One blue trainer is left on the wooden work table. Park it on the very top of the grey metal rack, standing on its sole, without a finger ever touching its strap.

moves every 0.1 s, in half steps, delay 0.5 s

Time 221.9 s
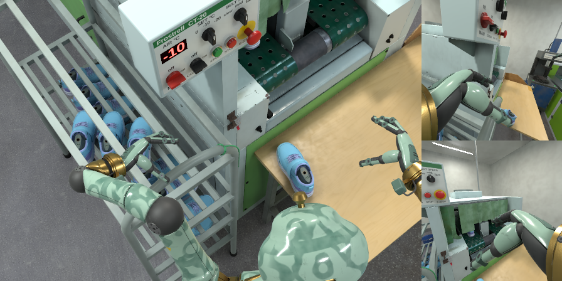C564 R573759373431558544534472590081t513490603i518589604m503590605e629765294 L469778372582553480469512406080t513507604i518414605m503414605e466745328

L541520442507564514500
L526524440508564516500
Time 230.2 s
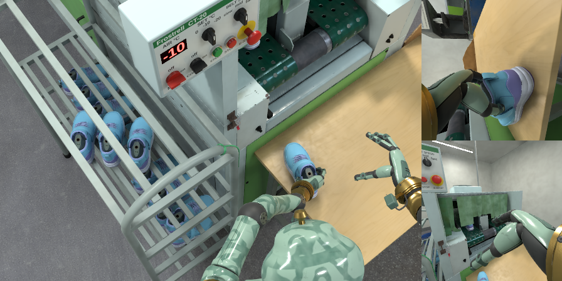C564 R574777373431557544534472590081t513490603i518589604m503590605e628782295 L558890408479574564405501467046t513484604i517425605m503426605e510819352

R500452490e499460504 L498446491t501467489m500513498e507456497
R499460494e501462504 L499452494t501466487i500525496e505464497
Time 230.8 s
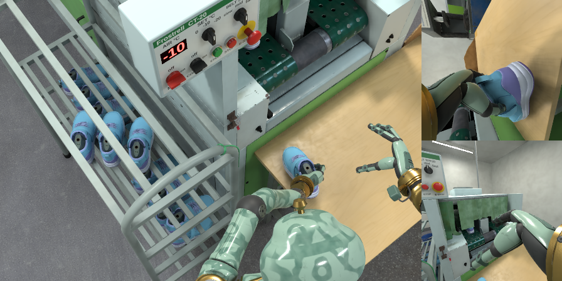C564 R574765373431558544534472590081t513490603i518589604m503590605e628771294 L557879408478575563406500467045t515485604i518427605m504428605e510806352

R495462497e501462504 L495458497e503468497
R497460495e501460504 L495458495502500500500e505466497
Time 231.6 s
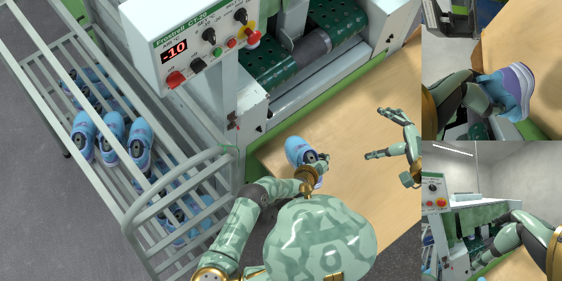C564 R574748373431557544534472590081t513490603i518589604m503590605e628753294 L557861408477574563406500467045t515485604i518427605m503428606e510788352

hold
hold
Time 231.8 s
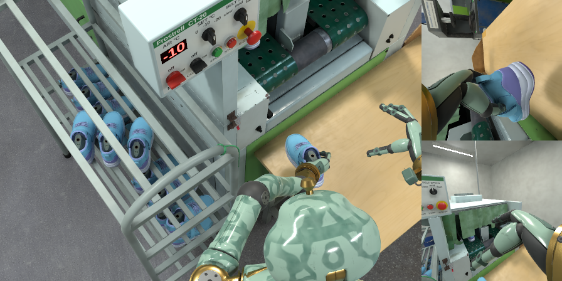C564 R574745373431557544534472590081t513490603i518589604m503590605e629750294 L557858408477574563406500467045t515485604i518427605m503428606e510786352

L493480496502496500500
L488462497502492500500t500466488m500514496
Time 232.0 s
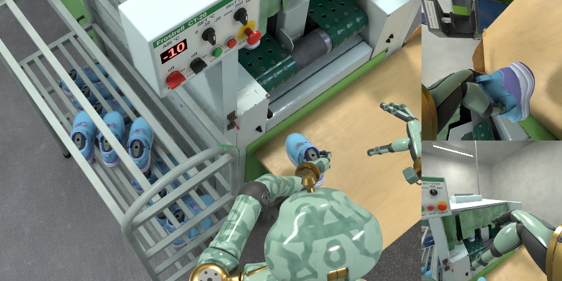C564 R574745373431557544534472590081t513490603i518589604m503590605e629751294 L557858408477574563406500467045t515485604i518427605m503428606e510786352

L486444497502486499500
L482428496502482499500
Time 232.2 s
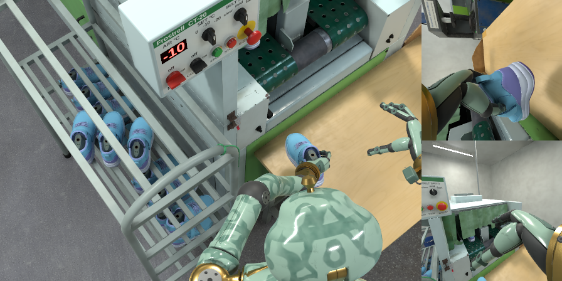C564 R574745373431558544534472590081t513490603i518589604m503590605e629751294 L557858408477574563406500467045t515485604i518427605m503428606e510786352

L481412491504478501500
L480398487503476503500e497426493
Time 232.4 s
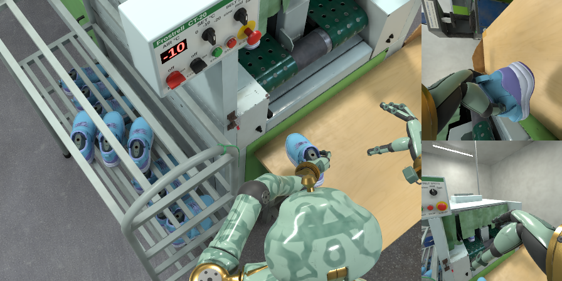C564 R574745373431558544534472590081t513490603i518589604m503590605e629751294 L557858408477574563406500466045t515485604i518427605m503428606e510785352

L479392483501474502500e490430491
L478392480500474500500
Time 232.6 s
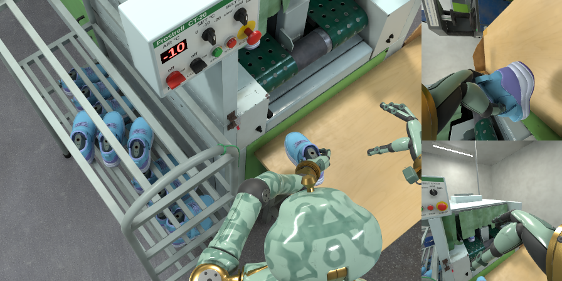C564 R574745373431557544534472590081t513490603i518589604m503590605e629751294 L556853408475574562407500463045t515485604i518427605m503428606e510780353

R495498497 L476394480502474500500
L474396478502474500500
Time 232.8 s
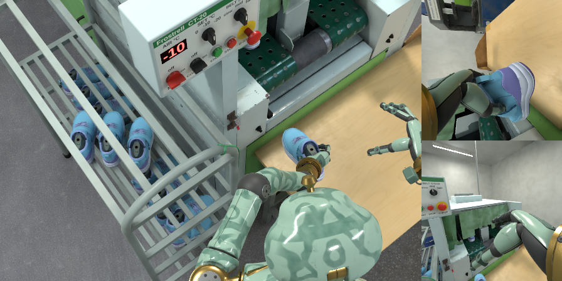C564 R574745373431557544534472590081t513490603i518589604m503590605e629751294 L554845408471574561410501456045t514485604i518427605m503428605e510771353

L471398477500474500500
L465398475500476500500
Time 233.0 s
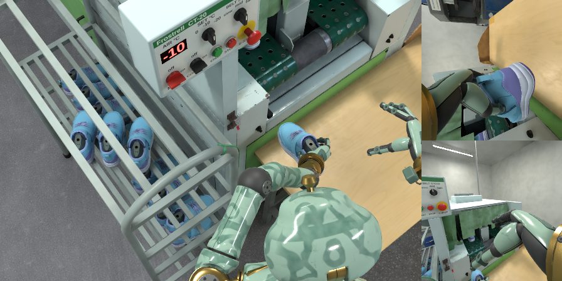C564 R574745373431557544534472590081t513490603i518589604m503590605e629751294 L553834407464573558415500448045t514485604i518427605m503428605e509762352

L461400474500476500500
L457402473500476500500
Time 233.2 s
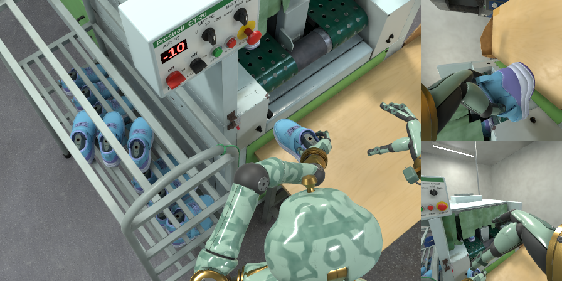C564 R574745373431557544534472590081t513490603i518589604m503590605e629751294 L550823405459573554420500440045t514485604i518427605m503428605e508754349

L451406474502476500500
L446408477502474500500
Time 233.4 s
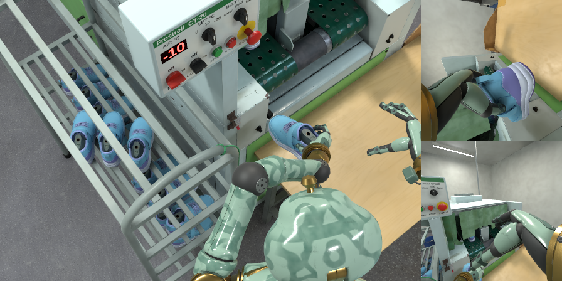C564 R574744373431557544534472590081t513490603i518589604m503590605e629751294 L547812403454573550426500432045t514485604i519427605m503428605e506747345

L436414483502474500500
L426422491502476500500t501467488i498525496
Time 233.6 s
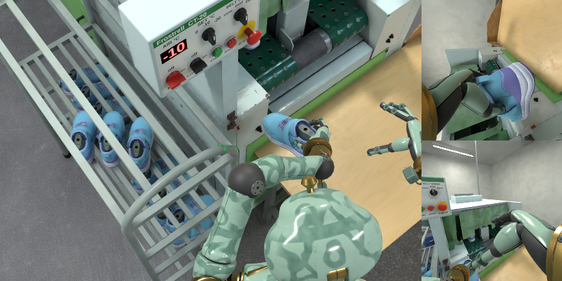C564 R574744373431557544534472590081t513490603i518589604m503590605e629751294 L544801400450573546433500426045t514485604i519427605m503428605e503740342

L414434498502476500500
R497500497 L407446503502474500500
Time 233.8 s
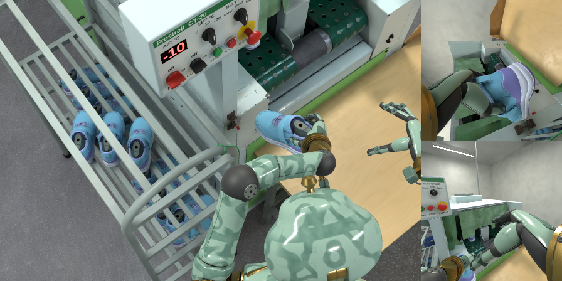C564 R574744373431557544534472590081t513490603i518589604m503590605e629751294 L539791397446573541439500421045t514485604i519427605m503428605e499735338

L400458505502472500500
L396470506500472500500
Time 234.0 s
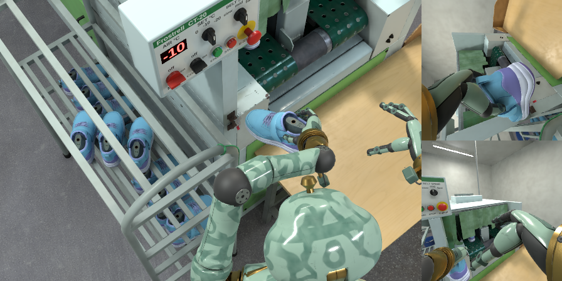C564 R574744373431557544534472590081t513490603i518589604m503590605e629751294 L533781395442573536447500415045t514485604i519427605m503428605e495732335

L393486508500470502500
L395500510501468502500
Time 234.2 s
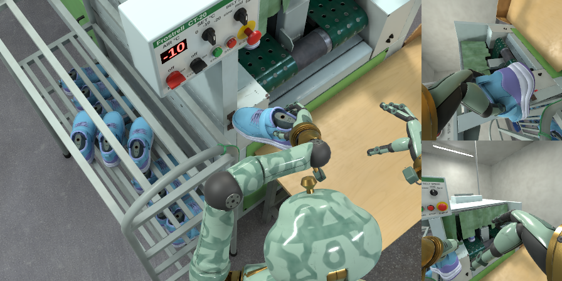C564 R574744373431557544534472590081t513490603i518589604m503590605e629751294 L525773394440573531455501411045t514485604i518427605m503428605e490729333

L398516513501466502500
L401530518500466502500
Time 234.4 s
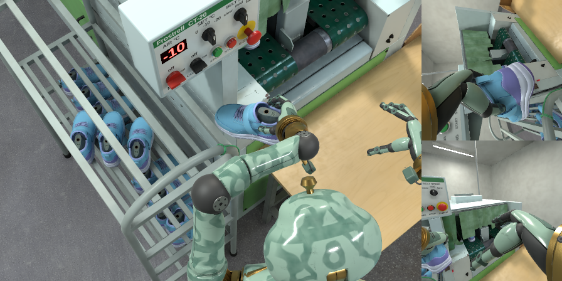C564 R574744373431557544534472590081t513490603i518589604m503590605e629751294 L514768395437573525464501407045t514485604i517427605m503428605e485728331

L410546524500466502500
L420558526501464502500
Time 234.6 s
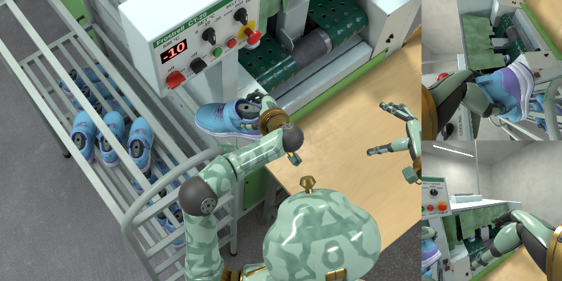C564 R574745373431557544534472590081t513490603i518589604m503590605e629751294 L503766396435574518474501403045t514485604i517427605m503428605e479728331

L431558521501464502500
L440552512502464500500
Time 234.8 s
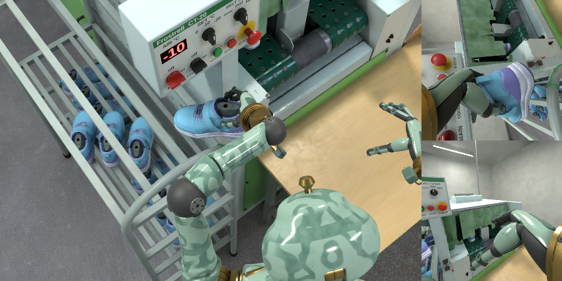C564 R574744373431557544534472590081t513490603i518589604m503590605e629751294 L492767397433573510486501401045t514485604i517427605m503428605e475729331

L449544500502462500500
L452536493502462500500
